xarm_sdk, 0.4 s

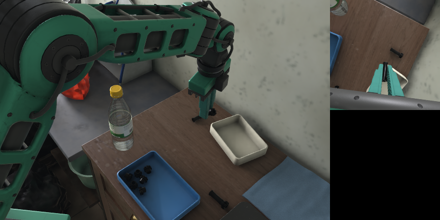R 690 486 98, 3 11 -99, 51 85 11, 13. Camera 636 -155 720, -7 71 -70, 99 10 0
arm.set_servo_cartesian([690.3, 486.2, 98.2, 173.7, -2.0, 149.4])
arm.set_gripper_position(86)

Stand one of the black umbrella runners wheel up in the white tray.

arm.set_servo_cartesian([741.5, 469.3, 98.0, 174.3, 15.9, 154.7])
arm.set_gripper_position(0)
